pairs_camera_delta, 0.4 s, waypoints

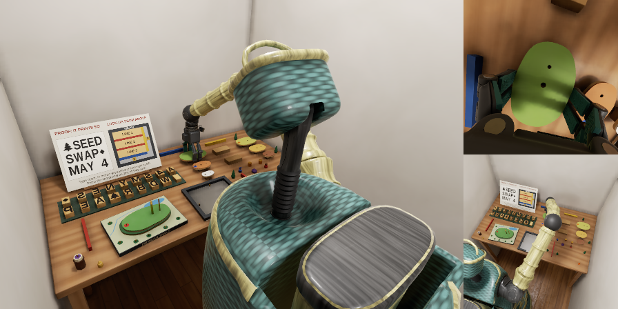R -209 1 1418, -5 87 48, 57 42 -70, 93. Base. Camera 740, 5 -87 -49

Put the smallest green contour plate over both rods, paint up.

position x=+1 y=-27 z=-15 rotation rx=+0.1 ry=+0.0 rz=+0.1 grip=-13 | base forward=+0 left=+0 turn_left=+0.0
